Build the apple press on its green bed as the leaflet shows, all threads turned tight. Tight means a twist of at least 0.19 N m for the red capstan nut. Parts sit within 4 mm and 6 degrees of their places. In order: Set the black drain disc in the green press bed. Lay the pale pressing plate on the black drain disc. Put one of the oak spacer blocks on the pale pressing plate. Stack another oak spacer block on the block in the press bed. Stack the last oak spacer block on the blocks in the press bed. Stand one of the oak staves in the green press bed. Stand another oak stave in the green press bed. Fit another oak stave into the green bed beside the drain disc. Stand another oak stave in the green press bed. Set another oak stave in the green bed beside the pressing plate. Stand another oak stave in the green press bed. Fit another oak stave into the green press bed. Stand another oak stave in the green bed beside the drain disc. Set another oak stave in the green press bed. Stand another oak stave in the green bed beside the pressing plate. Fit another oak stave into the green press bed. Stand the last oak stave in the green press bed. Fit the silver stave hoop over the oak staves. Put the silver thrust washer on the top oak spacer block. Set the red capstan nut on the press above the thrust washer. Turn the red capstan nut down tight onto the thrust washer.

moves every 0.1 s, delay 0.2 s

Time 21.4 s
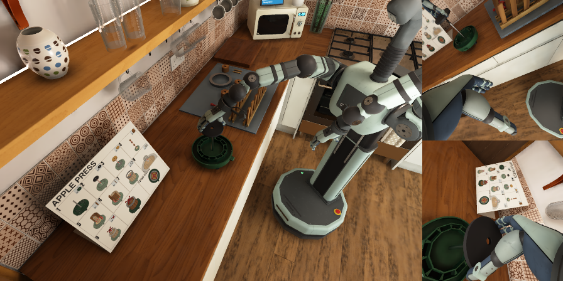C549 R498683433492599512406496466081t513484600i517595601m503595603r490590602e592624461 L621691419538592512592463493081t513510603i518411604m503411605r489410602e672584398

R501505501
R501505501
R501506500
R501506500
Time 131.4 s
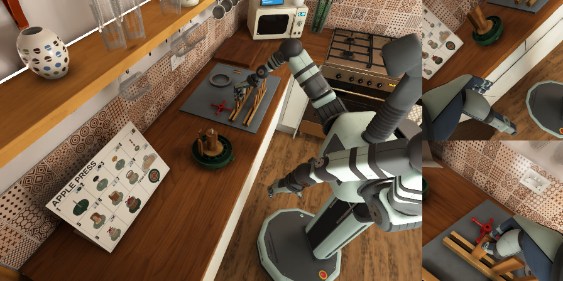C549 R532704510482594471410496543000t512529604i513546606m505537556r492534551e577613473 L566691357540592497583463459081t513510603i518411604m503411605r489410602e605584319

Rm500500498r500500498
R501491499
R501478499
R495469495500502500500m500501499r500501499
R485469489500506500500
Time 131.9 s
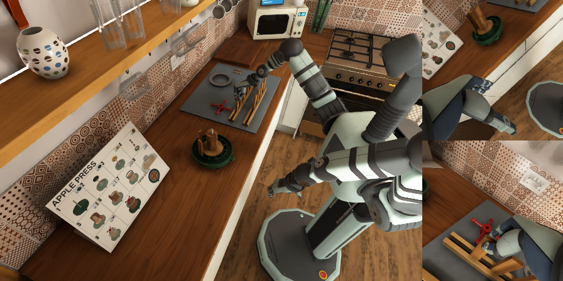C549 R532700510482594471410496543000t512528605i514546606m505537554r492534549e578611472 L566691357540592497583462459081t513510603i518411604m503411605r489410602e605584319

R472477483500510500500
R459488477501512500500
R453495472501512500500t502511497r499501499
R453497469501512500500
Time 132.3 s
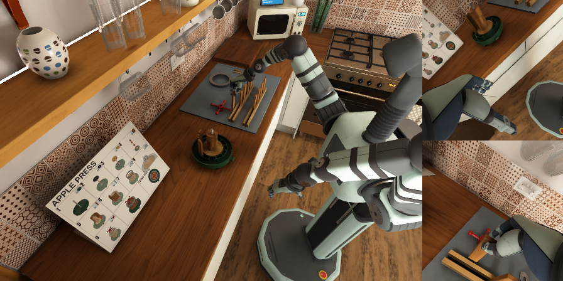C549 R521691504479594473416496553001t512528605i514546606m505538553r492535548e574604459 L566691357540592497583463459081t513510603i518411604m503411605r489410602e605584319

R457496465500513501500
R462496459500513501500
R469496453501513501500
R475496448501513500500
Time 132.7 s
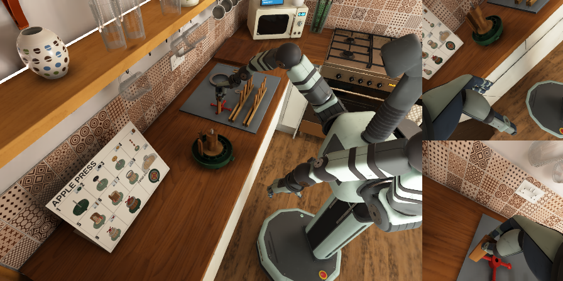C549 R502690490475594478426496567001t513528605i514546606m505538553r491536547e566604441 L565691357540592497583462459081t513510603i518411604m503411605r489410602e606584319

R480495446500513500500e496505441
R484496445500512501500e501505444
R487498446500511501500e507501459
R489499450500509500500e511496476
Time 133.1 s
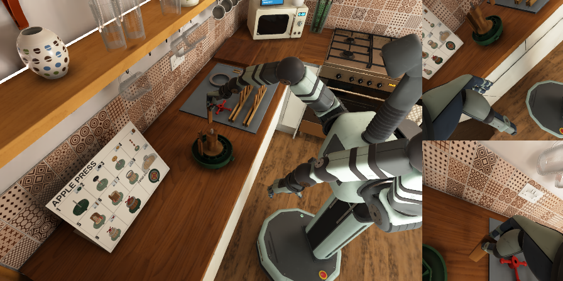C549 R493689468471594483439496579001t513528605i514546606m505538553r491536547e564605417 L566691357540592497583462459081t513510603i518411604m503411605r489410602e605584319

R491500459500506500500e508496490
R494500470e504497497
R497501482e501499501
R499500493
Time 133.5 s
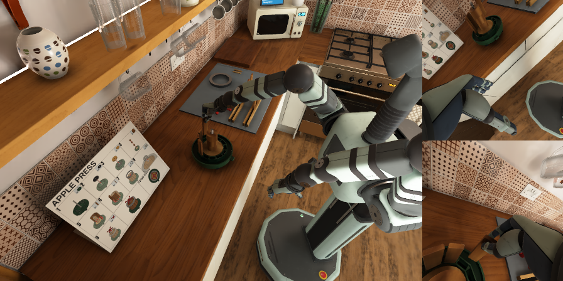C549 R488689451470594486446495584001t513528605i514546606m505538553r491536547e568604410 L566691357540592497583463459081t513510603i518411604m503411605r489410602e605584319

hold
hold
hold
hold
hold
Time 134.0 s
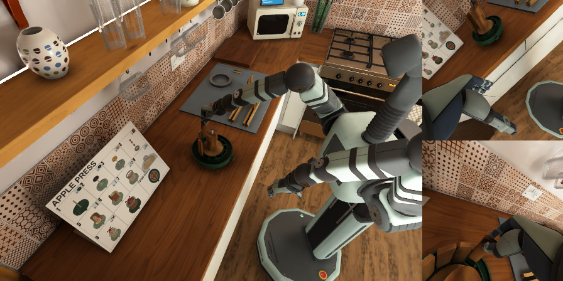C549 R488689449470594486446495584001t513528605i514546606m505538553r491536547e568603411 L566691357540592497583463459081t513510603i518411604m503411605r489410602e606584319

hold
R501500501
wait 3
R502500498500501500500
R502501497501502500500t503511497r500501500e499501500
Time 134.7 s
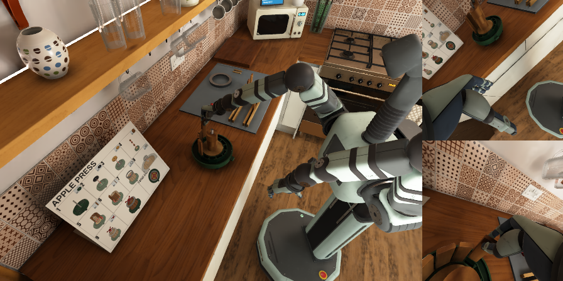C549 R488690449470594486446496584001t513528605i514546606m505538553r491536547e568603411 L566691357540592497583463459081t513510603i518411604m503411605r489410602e606584319

R503503496501502499500e499501501
R503503496501502499500e499501501
R503503496e498501500
R502503498501501500500e497502500
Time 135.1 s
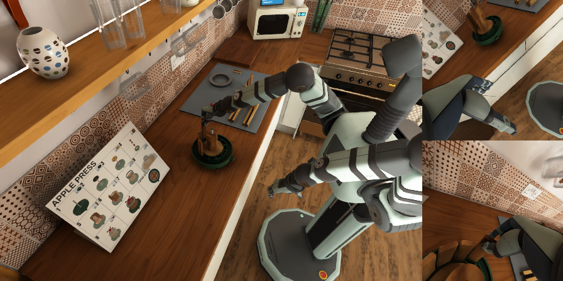C549 R488691448470595487448495585001t514528605i514546606m505538553r491537547e568604411 L566691357540592497583463459081t513510603i518411604m503411605r489410602e606584319

R502505499
R501506500
R501505500
R501504500
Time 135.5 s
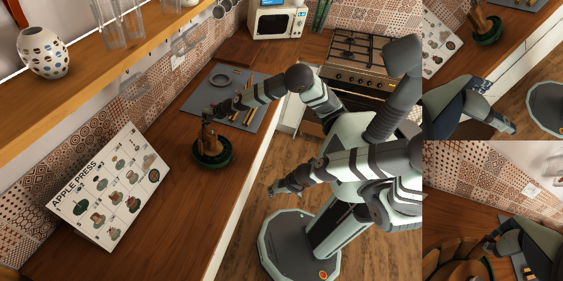C549 R488693447470595488449495586001t514528605i514546606m505538553r491537547e567604411 L566691357540592497583463459081t513510603i518411604m503411605r489410602e605584319

R502504500
R502505500
R501505500
R501505500
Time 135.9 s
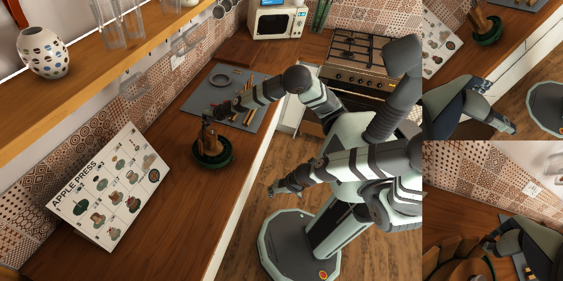C549 R489695447470595488449494586001t514528605i514546606m505538553r491537547e566605411 L566691357540592497583463459081t513510603i518411604m503411605r489410602e605584319

R501505500
R501505500
R501503500
hold
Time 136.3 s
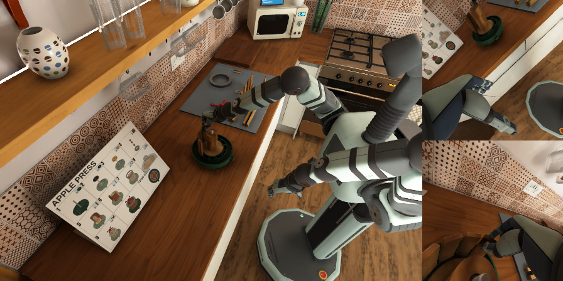C549 R488698448470595488449495586001t514528605i514546606m505538553r491537547e565607411 L566691357540592497583463459081t513510603i518411604m503411605r489410602e605584319

hold
R502501499t501508498i501491497
Rt500503499i500497499
R501500500t500499500i500501500
hold
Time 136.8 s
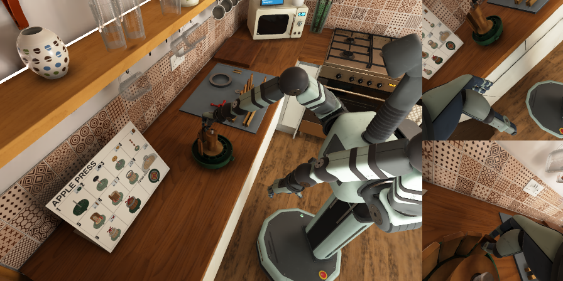C549 R489698447470595488449494586001t514528605i514546606m505538553r491537547e565607411 L566691357540592497583463459081t513510603i518411604m503411605r489410602e605584319

R501499500t500499500i500501500
R501498500t500499500i500501500
R501496499t500497500i500503500
R501493500t500494499i499508499m500499502r500499502
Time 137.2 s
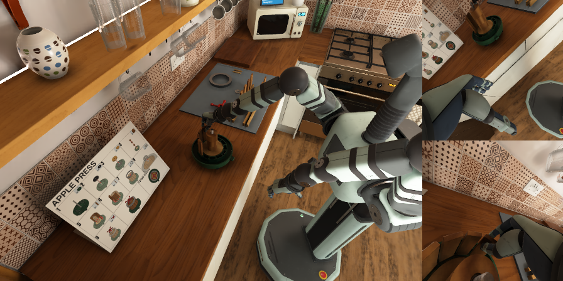C549 R488698448470595488449495586004t513526605i514548606m505538553r491537547e565607411 L565691357540592497583463459081t513510603i518411604m503411605r489410602e605584319

R502482500500499500500t500492499i499510499m500498504r500498505
R505472504500497500500t500493499i499510499m500499506r501498505
R519477517500494500500t499496500i499506500m500500505r501498506
R533489532499491500500t499500500m500500504
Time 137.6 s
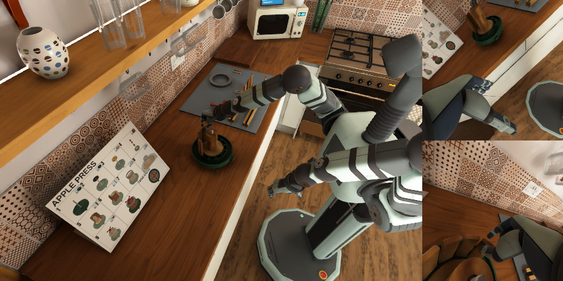C549 R489692448471595488447495585015t513519604i513557605m505536557r491535551e568603412 L565691357540592497583462459081t513510603i518411604m503411605r489410602e605584319

R541499540499490500500m500501503
R542501542499490500500m500500502r500500501
R542502542499490500500i500499500m500500502
R542502541499490500500
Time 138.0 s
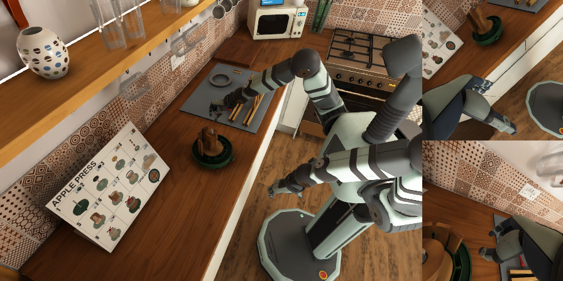C549 R504689462472595484437495577017t512519604i513560606m505537561r492533555e575595425 L566691357540592497583463459081t513510603i518411604m503411605r489410602e605584319

R543502540499490500500r500500501e521493550
R543501539500489500500e519498543
R543501539500489500500e512503534
R542501539500490500500e504507529
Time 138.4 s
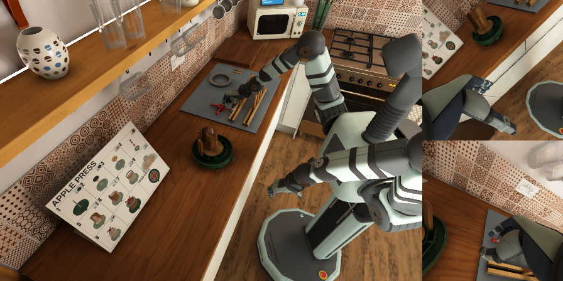C549 R521690479475594479427496568016t512519604i513559606m505536562r492534555e584592445 L566691357540592497583463459081t513510603i518411604m503411605r489410602e605584319

R541501540500490500500e499511529
R542501540500490500500e496516531
R542501540500490500500e500518535
R542501539500490500500e504520537
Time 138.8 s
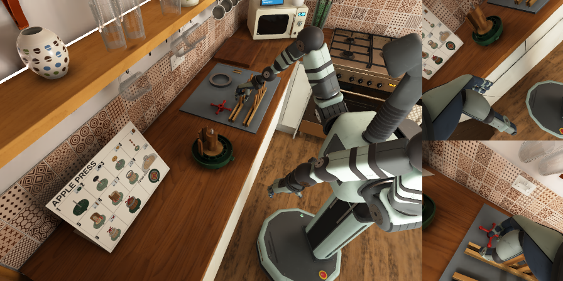C549 R538691496478594475418496557016t512519604i513559606m505536562r492534556e585596457 L566691357540592497583463459081t513510603i518411604m503411605r489410602e605584319

R540501536499490500500e511519538
R537503532499491500500e517518536
R525507522500494500500
R514511511500497500500
